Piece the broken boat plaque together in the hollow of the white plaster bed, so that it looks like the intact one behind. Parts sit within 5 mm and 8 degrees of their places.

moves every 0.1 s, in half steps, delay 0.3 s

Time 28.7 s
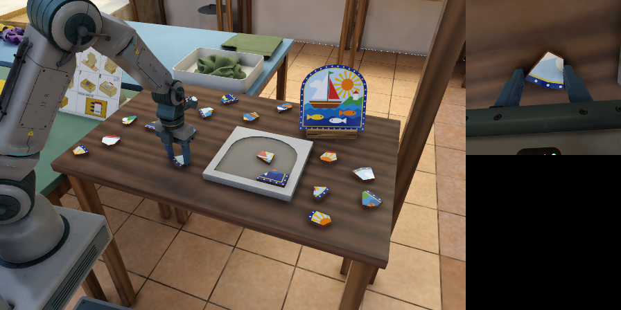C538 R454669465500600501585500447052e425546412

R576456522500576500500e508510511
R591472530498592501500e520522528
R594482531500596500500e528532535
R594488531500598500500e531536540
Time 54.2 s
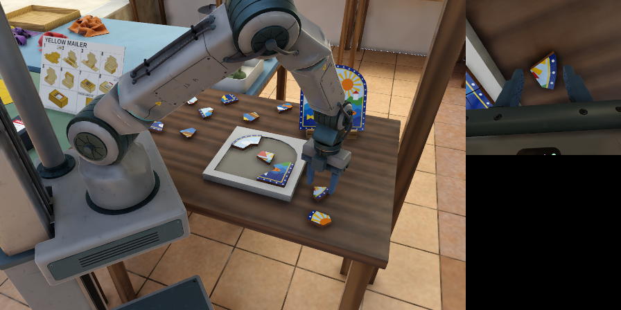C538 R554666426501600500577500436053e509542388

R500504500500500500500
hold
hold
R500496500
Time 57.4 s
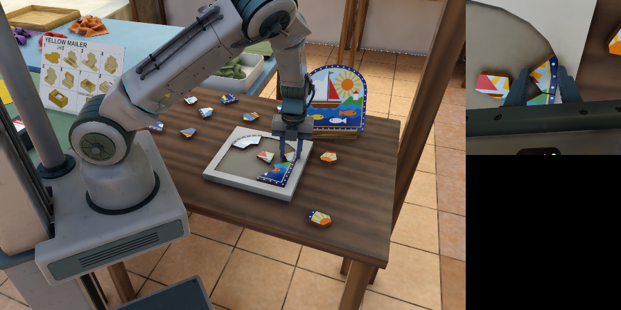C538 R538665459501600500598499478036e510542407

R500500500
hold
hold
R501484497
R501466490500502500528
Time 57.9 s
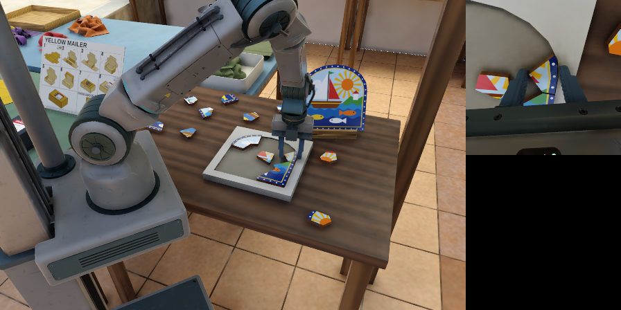C538 R538665459501600500598499478043e510542407

R508458459500504500500
R514466424500506500500e479472436
R520482391500510500500
R523496378500512500500
R524504373500512500500
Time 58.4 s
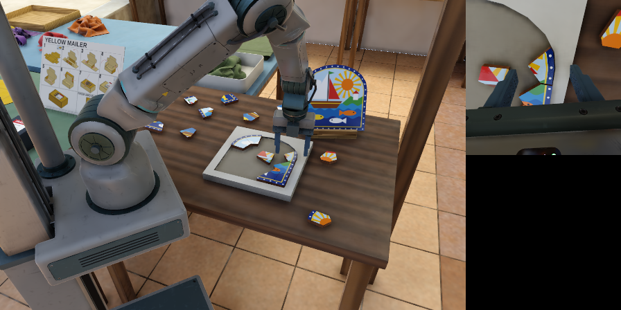C538 R539659454501600500597499476071e507537400

R524506373501512502500
R523506371501512502500e484502420
R522508377500512500500e484506424
R519516392500510500500
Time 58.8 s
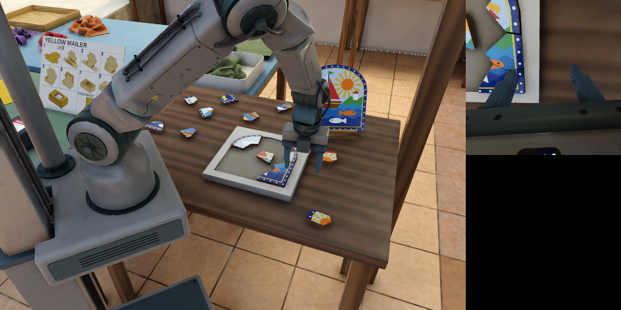C538 R544658430501600500595499469071e503534384

R516526412500508500500
R511532444
R506532474497502499500
R501522493
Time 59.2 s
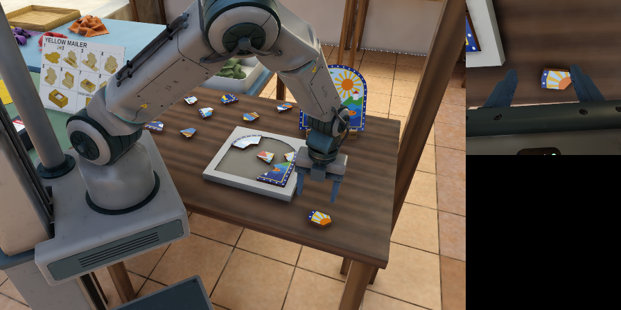C538 R548661406500600501592500462071e501537371

hold
hold
hold
hold
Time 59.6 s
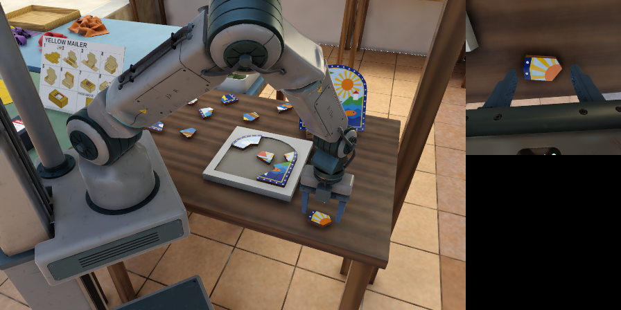C538 R549666401501600500592499460071e503539370

R500508500
R499516498
R499518498
R500512500500502500473
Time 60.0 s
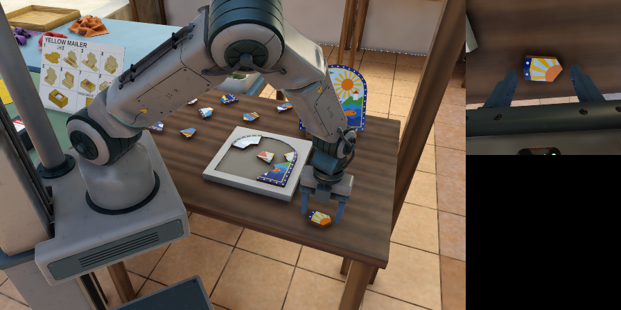C538 R549666401501600500592499460071e503539370

hold
hold
hold
R498496501
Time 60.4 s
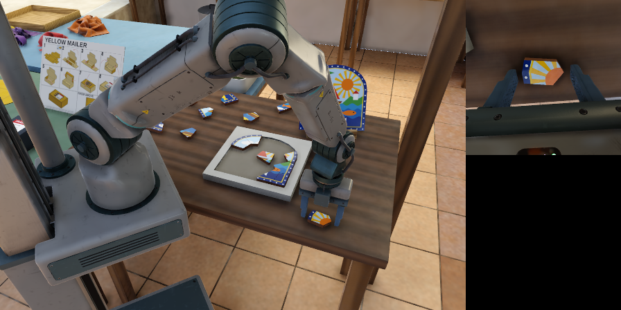C538 R549669401501600500591499460055e504541371

R498478508500508500500
R495458521500518500500
R491450546500542500500
R484456570501566502500
R482470589501584502500e494468576
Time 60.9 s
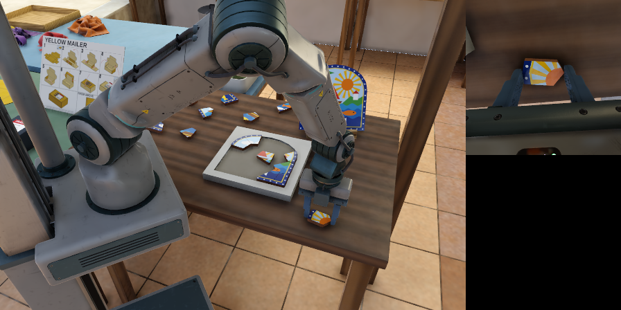C538 R549668401501600500591499458055e503540371

R481482595500588500500e497476583
R479488596500590500500
R479490596500590500500
R481492595500590500500
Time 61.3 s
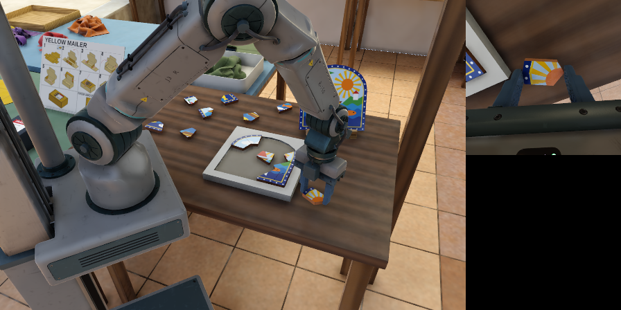C538 R546659416500600500560500420055e500531387

R481492595500590500500
R481492595500592500500
R481492595500592500500
R481494595502590499500e481500579
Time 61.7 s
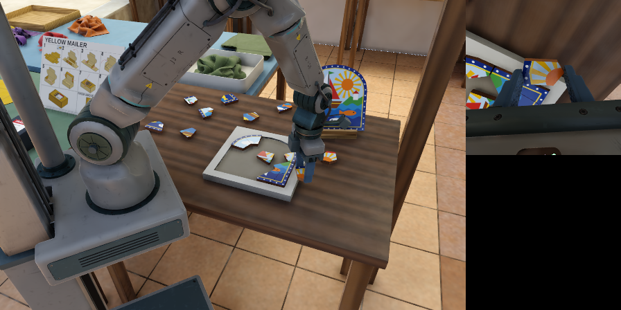C538 R542657436501600500502500400055e498528406

R482496592502588499500e481504574
R483504582500578500500e485510569
R485514569500566500500
R491524546500544500500
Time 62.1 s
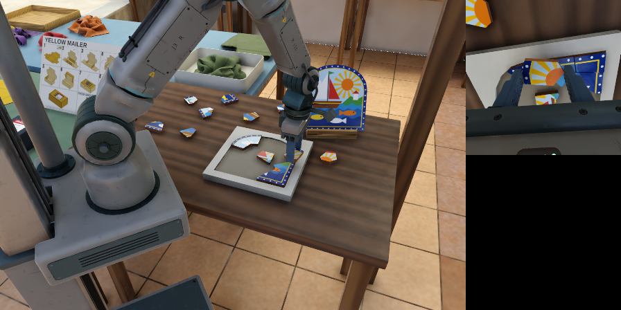C538 R537655455501600501442501419055e495528422

R495528523502526499500
R498520508
R498508501500504500500
R500500500
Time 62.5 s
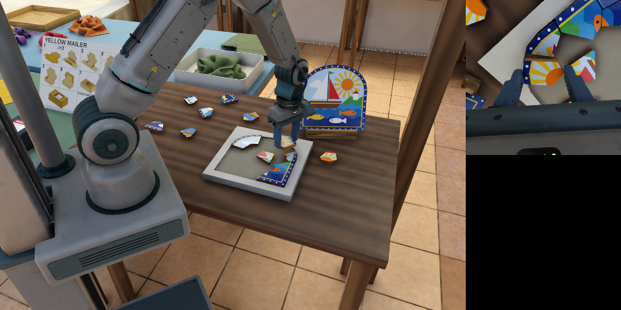C538 R535659468500600500414501448055e494531433

hold
hold
R501502497
R501506497
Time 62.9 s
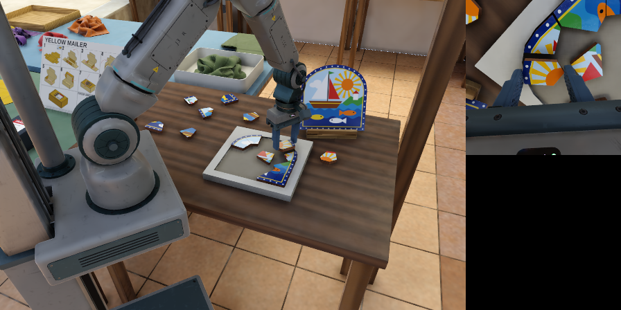C538 R535661468501600501413501451055e494532434

R501510497
R502514499
R500512500
R500510500
R502504499
